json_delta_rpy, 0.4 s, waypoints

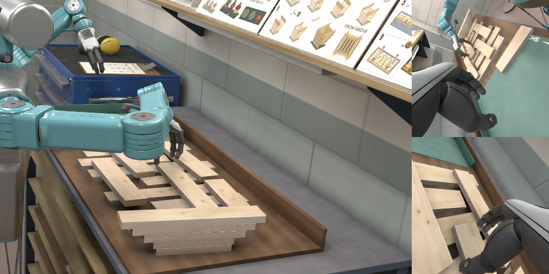R 539 -92 81, 0 0 -100, 84 55 0, 69, tips 15 5 124, 22 89 125, 4 89 125. L 478 444 215, 34 0 -94, 0 100 0, 40, tips 15 -19 124, 21 -74 125, 4 -75 125. Base. Camera -123 -1660 696, 42 85 -31, 90 -42 10

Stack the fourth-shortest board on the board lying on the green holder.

{"right": {"position": {"x": 63.3, "y": -136.2, "z": 5.5}, "rotation": {"roll": -0.4, "pitch": 0.0, "yaw": -23.9}, "thumb": {"thumb_x": 0.2, "thumb_y": 0.0, "thumb_z": 0.1}, "index": {"index_x": -0.1, "index_y": 0.4, "index_z": -0.1}, "middle": {"middle_x": 0.0, "middle_y": 0.5, "middle_z": -0.1}}, "left": {"position": {"x": 0.2, "y": 0.1, "z": -0.6}, "rotation": {"roll": 0.1, "pitch": 0.1, "yaw": 0.0}, "thumb": {"thumb_x": 0.1, "thumb_y": 0.4, "thumb_z": 0.0}, "index": {"index_x": 0.0, "index_y": -0.1, "index_z": 0.0}, "middle": {"middle_x": 0.0, "middle_y": -0.2, "middle_z": 0.1}}, "base": {"forward": 0.1, "left": 0.0, "turn_left": 0.0}}
